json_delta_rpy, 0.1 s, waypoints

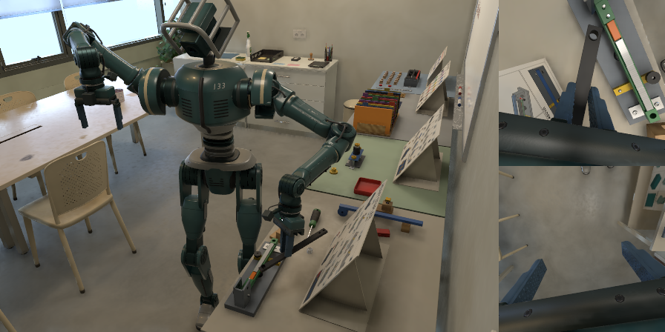R 389 -253 483, 0 0 -100, 0 100 0, 110. L 492 340 136, 23 -5 -97, -81 -57 -16, 20. Base. Camera 1439 435 925, -87 -18 -46, -19 98 -3

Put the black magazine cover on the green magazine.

{"right": {"position": {"x": 0.4, "y": 0.3, "z": -0.6}}, "left": {"position": {"x": -12.9, "y": -12.6, "z": 5.0}, "rotation": {"roll": 4.6, "pitch": 7.2, "yaw": -25.7}, "grip": 0.11}, "base": {"forward": 0.5, "left": -0.2, "turn_left": 0.0}}
